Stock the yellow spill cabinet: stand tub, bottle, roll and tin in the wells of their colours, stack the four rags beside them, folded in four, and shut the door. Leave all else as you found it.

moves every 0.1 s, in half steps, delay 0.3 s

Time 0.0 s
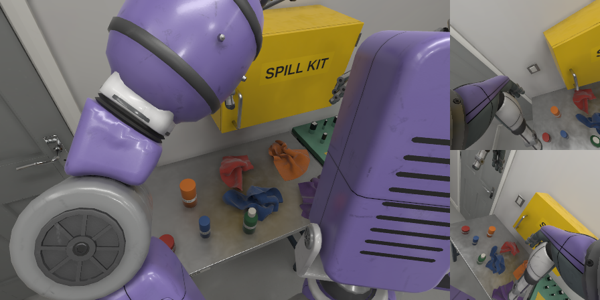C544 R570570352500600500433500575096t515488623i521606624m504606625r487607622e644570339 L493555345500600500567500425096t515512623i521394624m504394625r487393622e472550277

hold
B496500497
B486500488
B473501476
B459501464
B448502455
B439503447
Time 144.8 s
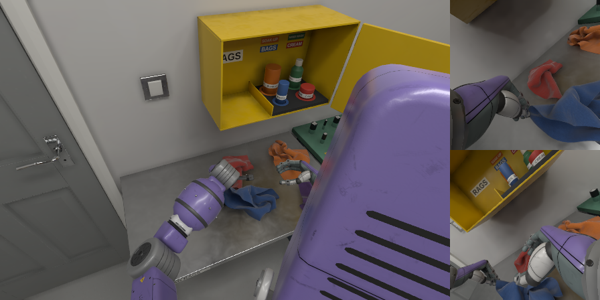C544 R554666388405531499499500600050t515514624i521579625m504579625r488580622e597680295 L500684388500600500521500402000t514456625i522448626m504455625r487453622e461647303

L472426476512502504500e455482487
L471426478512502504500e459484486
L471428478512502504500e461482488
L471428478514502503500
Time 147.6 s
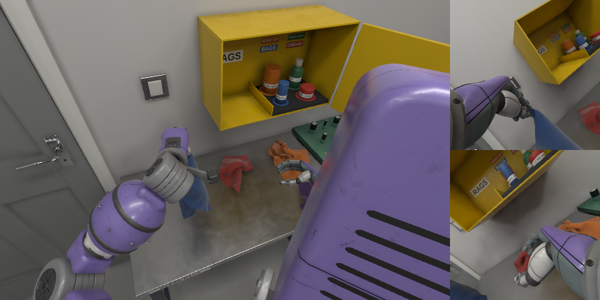C544 R554666388405531499499500600050t515514624i521579625m504579625r488580622e597680295 L473616366493587550511550414000t514455625i522448626m504455625r487453622e427630287

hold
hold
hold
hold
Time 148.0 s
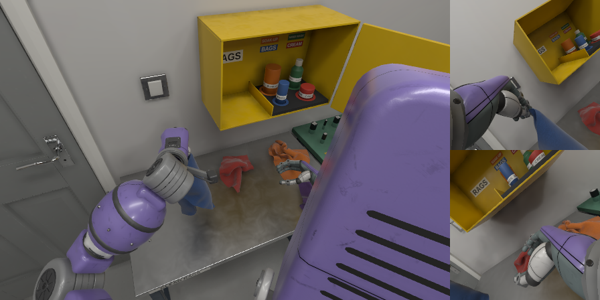C544 R554666388405531499499500600050t515514624i521579625m504579625r488580622e597680295 L473616366493587550511550414000t514455625i522448626m504455625r487453622e427630287

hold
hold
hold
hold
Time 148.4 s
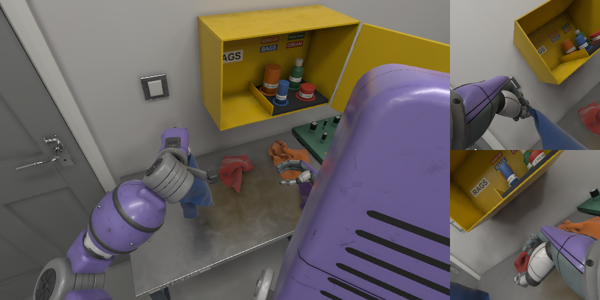C544 R554666388405531499499500600050t515514624i521579625m504579625r488580622e597680295 L473616366493587550511550414000t514455625i522448626m504455625r487453622e427630287

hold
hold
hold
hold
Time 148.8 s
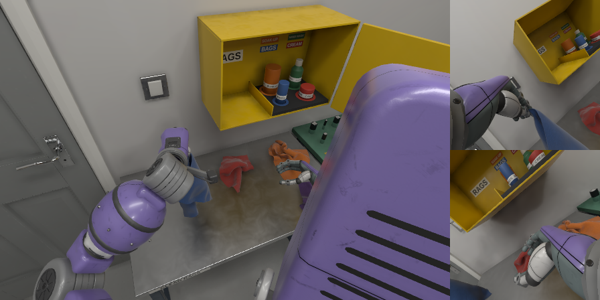C544 R554666388405531499499500600050t515514624i521579625m504579625r488580622e597680295 L473616366493587550511550414000t514455625i522448626m504455625r487453622e427630287

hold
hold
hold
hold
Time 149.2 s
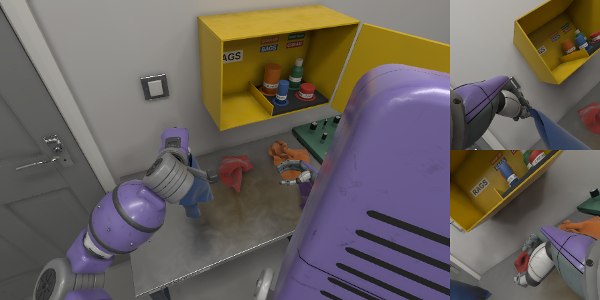C544 R554666388405531499499500600050t515514624i521579625m504579625r488580622e597680295 L473616366493587550511550414000t514455625i522448626m504455625r487453622e427630287

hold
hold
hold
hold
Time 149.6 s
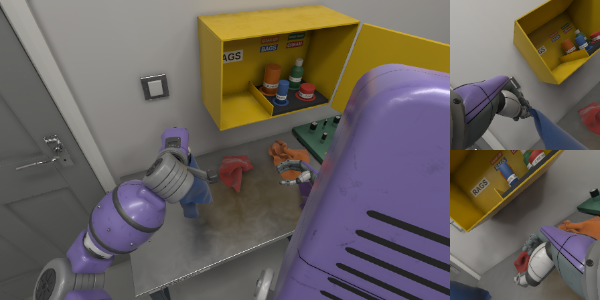C544 R554666388405531499499500600050t515514624i521579625m504579625r488580622e597680295 L473616366493587550511550414000t514455625i522448626m504455625r487453622e427630287

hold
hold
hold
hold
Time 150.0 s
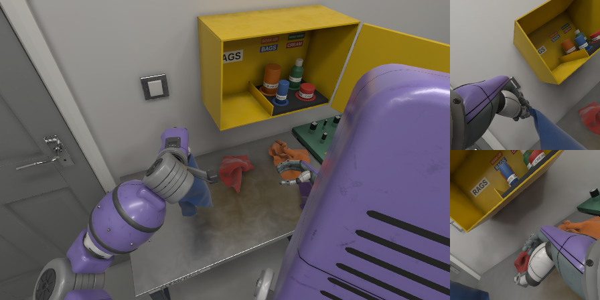C544 R554666388405531499499500600050t515514624i521579625m504579625r488580622e597680295 L473616366493587550511550414000t514455625i522448626m504455625r487453622e427630287

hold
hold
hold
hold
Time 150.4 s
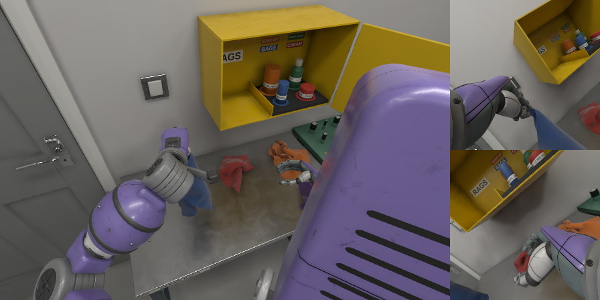C544 R554666388405531499499500600050t515514624i521579625m504579625r488580622e597680295 L473616366493587550511550414000t514455625i522448626m504455625r487453622e427630287

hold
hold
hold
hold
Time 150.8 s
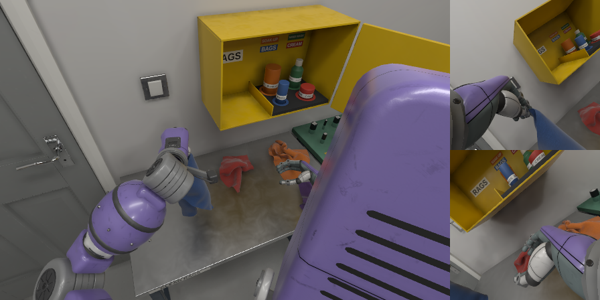C544 R554666388405531499499500600050t515514624i521579625m504579625r488580622e597680295 L473616366493587550511550414000t514455625i522448626m504455625r487453622e427630287

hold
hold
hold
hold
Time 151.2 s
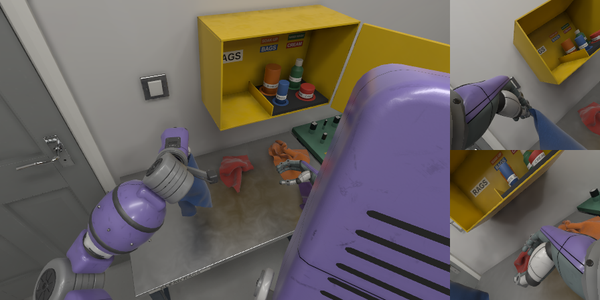C544 R554666388405531499499500600050t515514624i521579625m504579625r488580622e597680295 L473616366493587550511550414000t514455625i522448626m504455625r487453622e427630287

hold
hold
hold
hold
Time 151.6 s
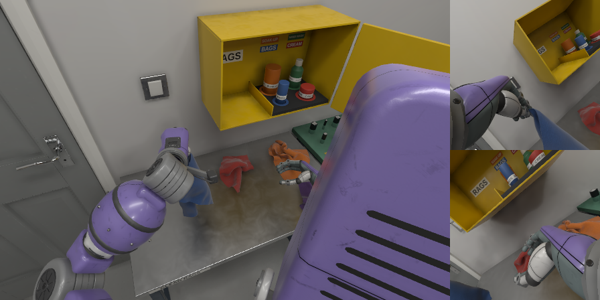C544 R554666388405531499499500600050t515514624i521579625m504579625r488580622e597680295 L473616366493587550511550414000t514455625i522448626m504455625r487453622e427630287

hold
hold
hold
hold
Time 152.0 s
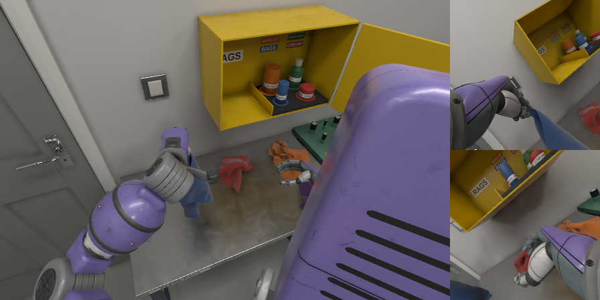C544 R554666388405531499499500600050t515514624i521579625m504579625r488580622e597680295 L473616366493587550511550414000t514455625i522448626m504455625r487453622e427630287

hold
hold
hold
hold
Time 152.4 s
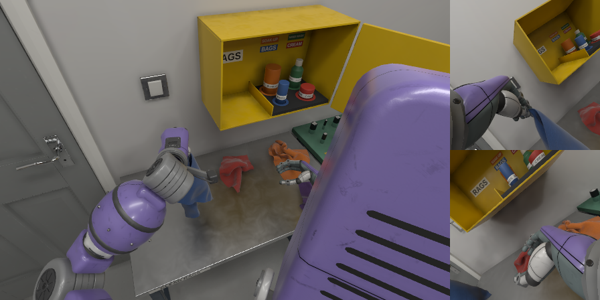C544 R554666388405531499499500600050t515514624i521579625m504579625r488580622e597680295 L473616366493587550511550414000t514455625i522448626m504455625r487453622e427630287

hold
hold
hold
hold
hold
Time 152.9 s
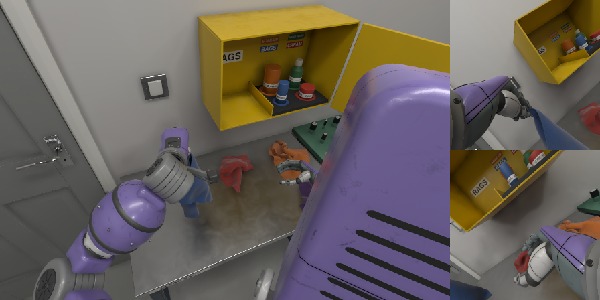C544 R554666388405531499499500600050t515514624i521579625m504579625r488580622e597680295 L473616366493587550511550414000t514455625i522448626m504455625r487453622e427630287

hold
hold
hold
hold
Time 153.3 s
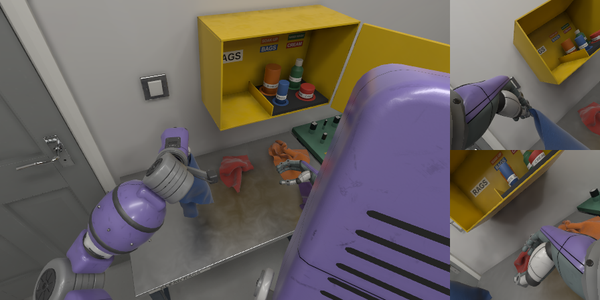C544 R554666388405531499499500600050t515514624i521579625m504579625r488580622e597680295 L473616366493587550511550414000t514455625i522448626m504455625r487453622e427630287

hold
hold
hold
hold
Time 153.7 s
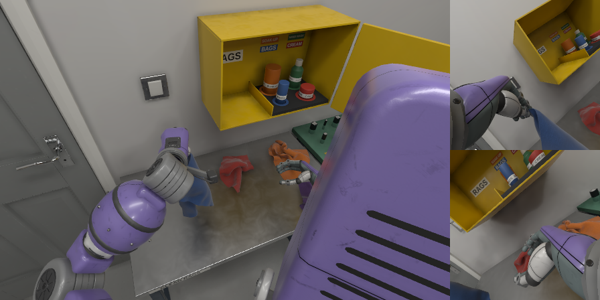C544 R554666388405531499499500600050t515514624i521579625m504579625r488580622e597680295 L473616366493587550511550414000t514455625i522448626m504455625r487453622e427630287

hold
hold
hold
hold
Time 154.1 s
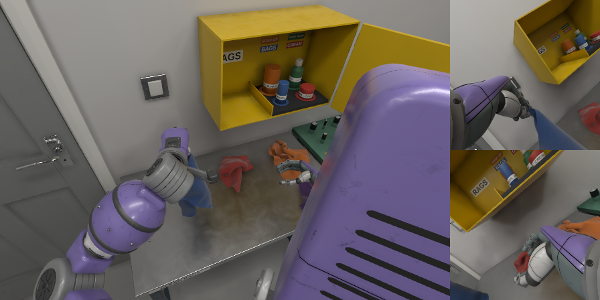C544 R554666388405531499499500600050t515514624i521579625m504579625r488580622e597680295 L473616366493587550511550414000t514455625i522448626m504455625r487453622e427630287

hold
R474484493501500497500t500497500i500503500m500503500r500502500 L495504496500512500500
R448468487500498493500t500495500i500505500m500505500r500505500 L490506492500524500500
R431460484502498492500 L486508490500528500500e470506455
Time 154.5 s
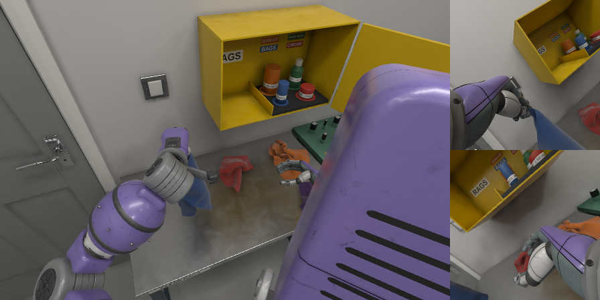C544 R554666388405531499499500600050t515514624i521579625m504579625r488580622e597680295 L473616366493587550511550414000t514455625i522448626m504455625r487453622e427630287

R431460484502498492500 L486508490500530500500
R434460484500498493500 L487508492500530500500
R436462483499498491500 L489508491499530498500
R431460484499498491500e470498530 L489508491499530498500
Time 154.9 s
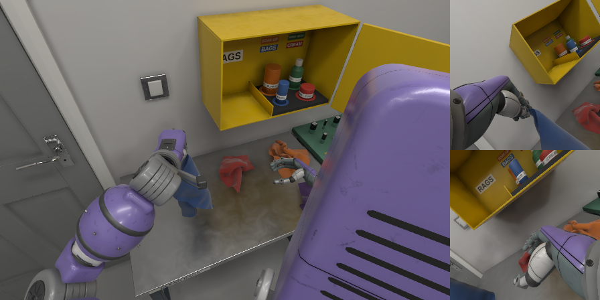C544 R543660386406535499498499600059t515510624i521584625m504584625r488585622e594680297 L471617364501587550498550413000t513455625i522448626m504455625r487453622e422631279

R434460484500498493500 L487506492500530500500
R434460484502498492500 L487508492500530500500
R434460484502498492500 L488506493502530499500
R434460484500498493500 L489506491502528499500
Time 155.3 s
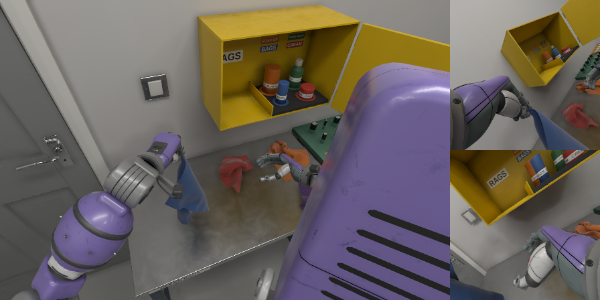C544 R530652383409541497497500600059t515510624i521584625m504584625r488585622e589680303 L470619362511587548479550416000t513455625i522448626m504455625r487453622e418632272

R433460483500498493500 L487508492500528500500
R431460484502498492500 L487508492499530498500
R431460484502496492500 L488508493499530498500
R434460484499496491500 L488508493500530500500
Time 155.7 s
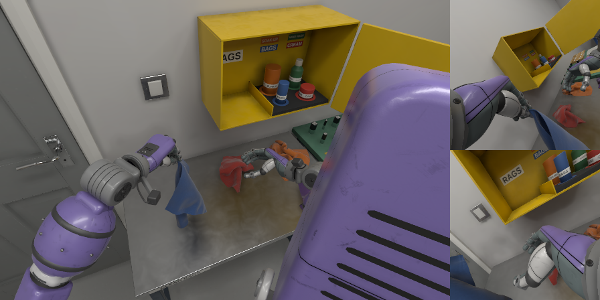C544 R516644380411546497496500600059t515510624i521584625m504584625r488585622e582678310 L468620361521586546463550422000t513455625i522448626m504455625r487453622e416632267

R434460484499498491500e460470548 L488508493500530500500
R434460484502498492500e471464551 L490506492500530500500
R433462483502498492500e467462548 L490508492498530501500
R434460484500498493500e471454551 L490506492500530500500
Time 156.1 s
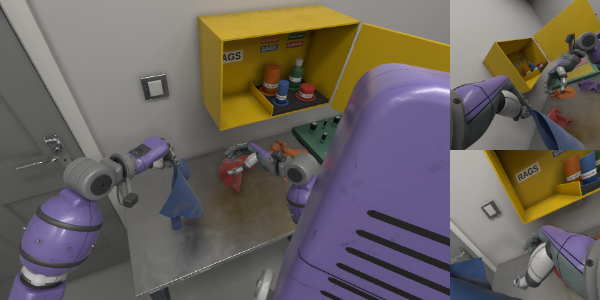C544 R503636376414551495494500600059t515510624i521584625m504584625r488585622e573672320 L465621359530586540447550431000t513455625i522448626m504455625r487453622e416633267

R437464485500498493500e471454546 L490506492500528500500
R460476491 L494504494500518500500
hold
R500498500500500500500
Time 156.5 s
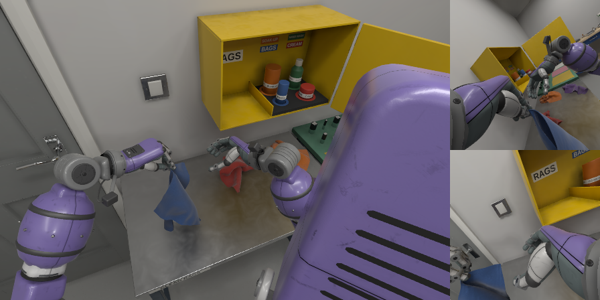C544 R489629373417556494493500600059t515510624i521584625m504584625r488585622e567664330 L464623357538586533434550444000t513454625i522448626m504455625r487453622e417634270

R502500499
hold
hold
hold
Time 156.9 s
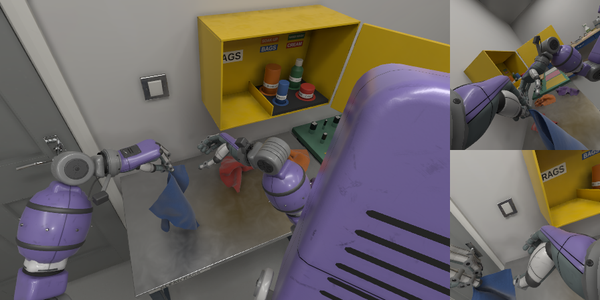C544 R486627372418557494493500600059t515510624i521584625m504584625r488585622e565662331 L463623357540586531431550448000t513454625i522448626m504455625r487453622e418634271

hold
hold
hold
hold
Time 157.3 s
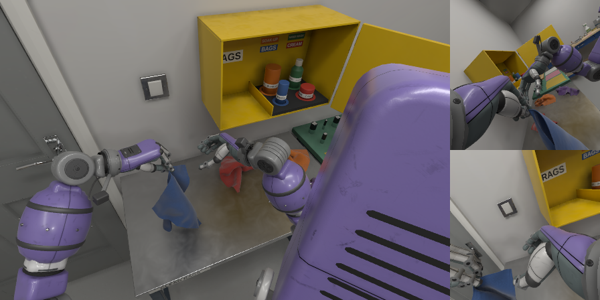C544 R486627372418557494493500600059t515510624i521584625m504584625r488585622e565662331 L463623357540587531431550448000t513454625i522448626m504455625r487453622e418634271

hold
hold
hold
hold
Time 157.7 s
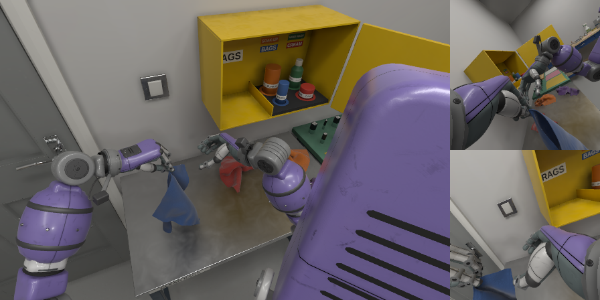C544 R486627372418557494493500600059t515510624i521584625m504584625r488585622e565662331 L463623357540587531431550448000t513454625i522448626m504455625r487453622e418634271

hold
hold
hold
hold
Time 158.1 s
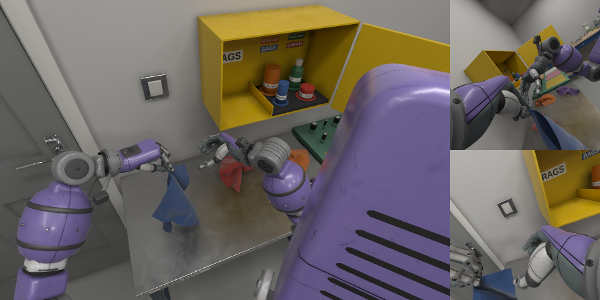C544 R486627372418557494493500600059t515510624i521584625m504584625r488585622e565662331 L463623357540587531431550448000t513454625i522448626m504455625r487453622e418634271

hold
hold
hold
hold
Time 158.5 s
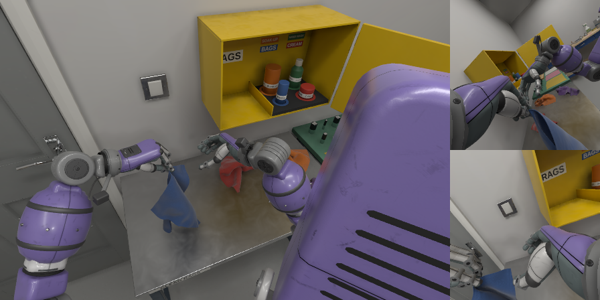C544 R486627372418557494493500600059t515510624i521584625m504584625r488585622e565662331 L463623357540587531431550448000t513454625i522448626m504455625r487453622e418634271

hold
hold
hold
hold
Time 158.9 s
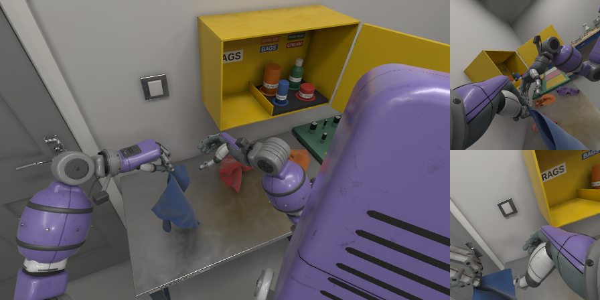C544 R486627372418557494493500600059t515510624i521584625m504584625r488585622e565662331 L463623357540587531431550448000t513454625i522448626m504455625r487453622e418634271

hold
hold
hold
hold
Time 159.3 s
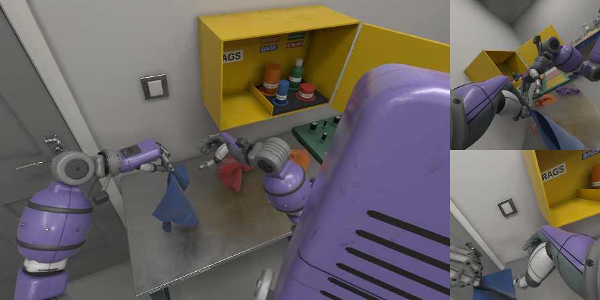C544 R486627372418557494493500600059t515510624i521584625m504584625r488585622e565662331 L463623357540587531431550448000t513454625i522448626m504455625r487453622e418634271

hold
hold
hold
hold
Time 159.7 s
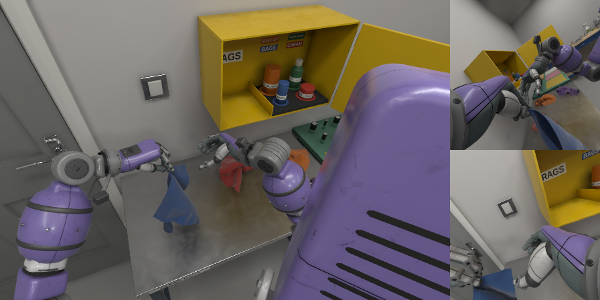C544 R486627372418557494493500600059t515510624i521584625m504584625r488585622e565662331 L463623357540587531431550448000t513454625i522448626m504455625r487453622e418634271

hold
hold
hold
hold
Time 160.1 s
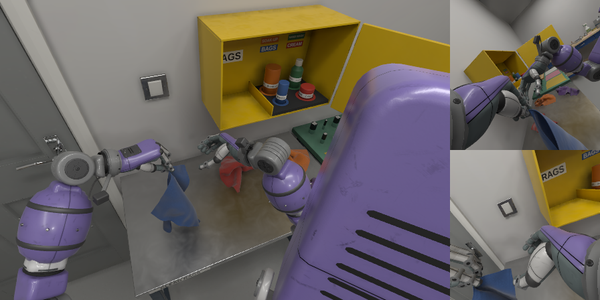C544 R486627372418557494493500600059t515510624i521584625m504584625r488585622e565662331 L463623357540587531431550448000t513454625i522448626m504455625r487453622e418634271

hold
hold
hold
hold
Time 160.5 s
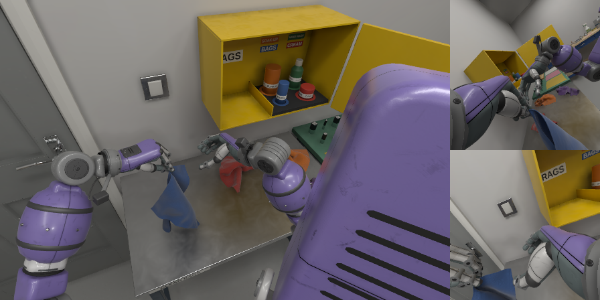C544 R486627372418557494493500600059t515510624i521584625m504584625r488585622e565662331 L463623357540587531431550448000t513454625i522448626m504455625r487453622e418634271

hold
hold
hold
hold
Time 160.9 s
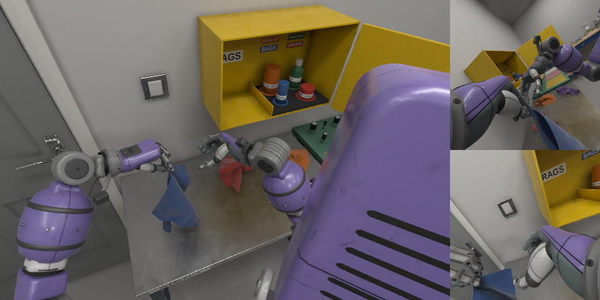C544 R486627372418557494493500600059t515510624i521584625m504584625r488585622e565662331 L463623357540587531431550448000t513454625i522448626m504455625r487453622e418634271

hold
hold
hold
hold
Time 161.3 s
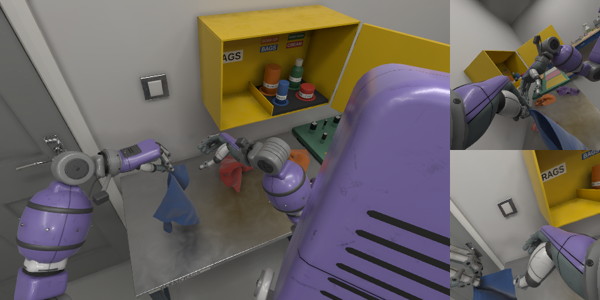C544 R486627372418557494493500600059t515510624i521584625m504584625r488585622e565662331 L463623357540587531431550448000t513454625i522448626m504455625r487453622e418634271

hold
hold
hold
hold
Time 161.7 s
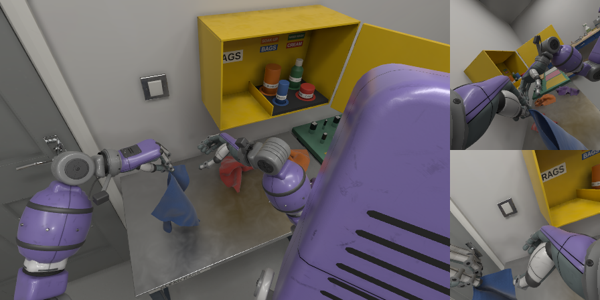C544 R486627372418557494493500600059t515510624i521584625m504584625r488585622e565662331 L463623357540587531431550448000t513454625i522448626m504455625r487453622e418634271

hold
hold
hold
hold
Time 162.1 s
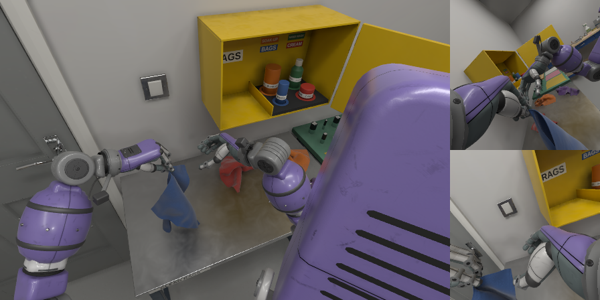C544 R486627372418557494493500600059t515510624i521584625m504584625r488585622e565662331 L463623357540587531431550448000t513454625i522448626m504455625r487453622e418634271

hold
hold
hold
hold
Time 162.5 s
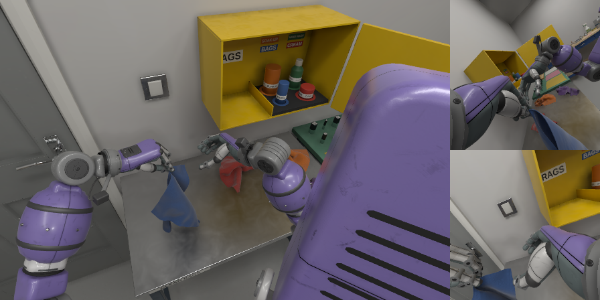C544 R486627372418557494493500600059t515510624i521584625m504584625r488585622e565662331 L463623357540587531431550448000t513454625i522448626m504455625r487453622e418634271

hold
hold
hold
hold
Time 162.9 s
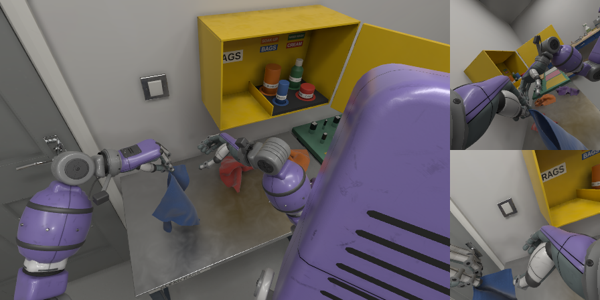C544 R486627372418557494493500600059t515510624i521584625m504584625r488585622e565662331 L463623357540587531431550448000t513454625i522448626m504455625r487453622e418634271

R494500502502486496500t500505500i500496500m500497500r500497500
R488498503506472491500t500504500i500498500m500499500r500495500
R487498506508466490500t501511500i500495500m500497500
R487496506508466490500t500501500i500499500m499500500
R486496504508466490500t500507500i500495500m500497500
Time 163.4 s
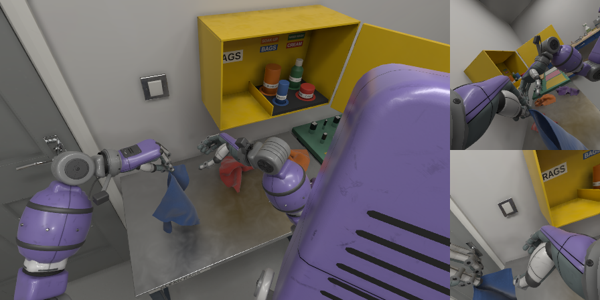C544 R485627372419558491489500599058t515510624i521584625m504584625r488585622e566662332 L463623357540587531431550448000t513454625i522448626m504455625r487453622e418634271

R486496504509466492500t500497500i500499500
R486498504508466490500
R486498504508466490500t500496500m500499500
R483496504508468490500
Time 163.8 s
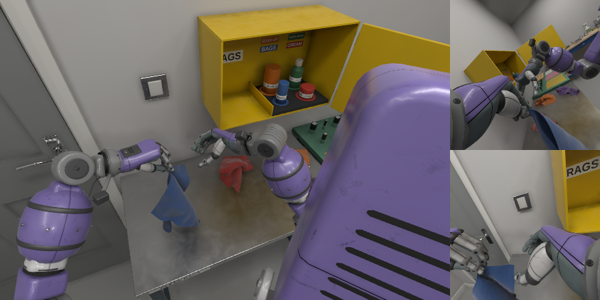C544 R482626372429566475463496593047t515518624i521579625m504581625r488580622e566655337 L463623357540587531431550448000t513454625i522448626m504455625r487453622e418634271

R483498504506468491500
R483498504506466491500
R485498503508466490500
R485496503509466489500
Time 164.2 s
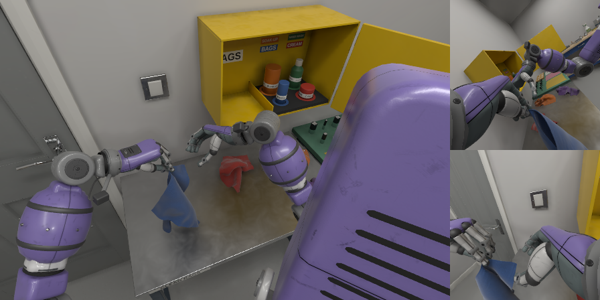C544 R480626373440571464444494583050t515515624i521579625m504579625r488580622e564650341 L463623357540587531431550448000t513454625i522448626m504455625r487453622e418634271

R484498501508466490500e485452520
R482498502508466490500e487446521
R485498503508468490500e482446517
R486500500506472491500e482452512
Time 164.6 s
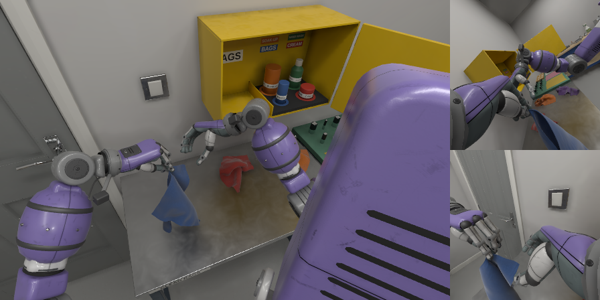C544 R477626373457578454423496564050t515514624i521579625m504579625r488580622e559639346 L463623357540587531431550448000t513454625i522448626m504455625r487453622e418634271

R486506497506476494500e488462508
R489512495504482495500e491478504
R489516491503488498500e492494498
R491524487
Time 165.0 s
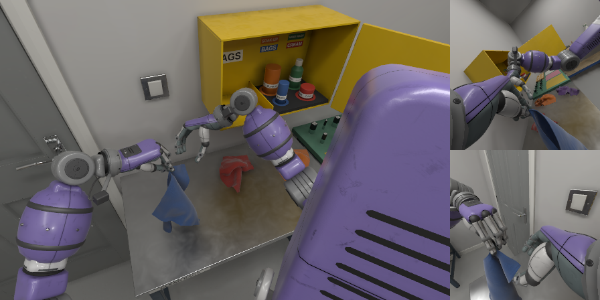C544 R474626373473582450411499546050t515514624i521579625m504579625r488580622e556629348 L463623357540587531431550448000t513454625i522448626m504455625r487453622e418634271

R492528484502498499500
R493530483
R493528483
R495518489
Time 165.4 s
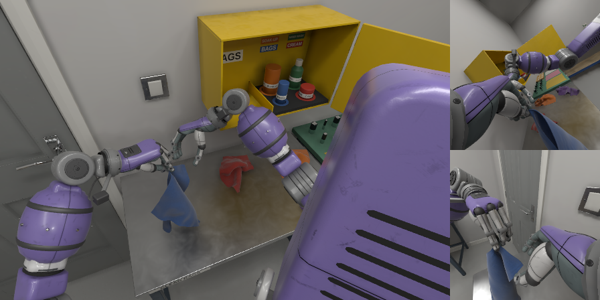C544 R473629371478584450408499539050t515514624i521579625m504579625r488580622e555629348 L463623357540587531431550448000t513454625i522448626m504455625r487453622e418634271

hold
hold
hold
hold
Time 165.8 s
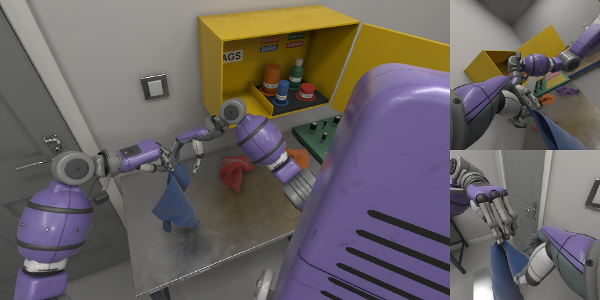C544 R471635368479584450408500538050t515514624i521579625m504579625r488580622e556633347 L463623357540587531431550448000t513454625i522448626m504455625r487453622e418634271

hold
hold
hold
hold
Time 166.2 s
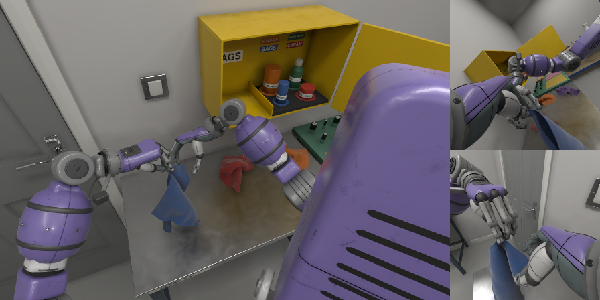C544 R471635368479584450408500538050t515514624i521579625m504579625r488580622e556633347 L463623357540587531431550448000t513454625i522448626m504455625r487453622e418634271

hold
Rt500504500i500497500m500497500r500496500
Rt500505500i500495500m500495500r500495500
Rt500505500i500495500m500495500r500495500
Rt500504500i500495500m500495500r500494500
Rt500504500i500495500m500495500r500494500
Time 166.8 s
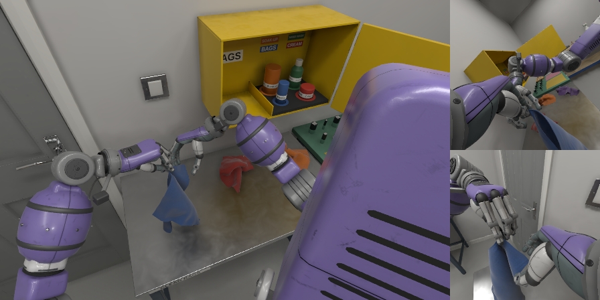C544 R471635368479584450408500538047t515516624i521578625m504578625r488578622e556633347 L463623357540587531431550448000t513454625i522448626m504455625r487453622e418634271

Rt500504500i500495500m500495500r500494500
Rt500504500i500495500m500495500r500494500
Rt500504500i500495500m500495500r500494500
Rt500504500i500495500m500495500r500494500
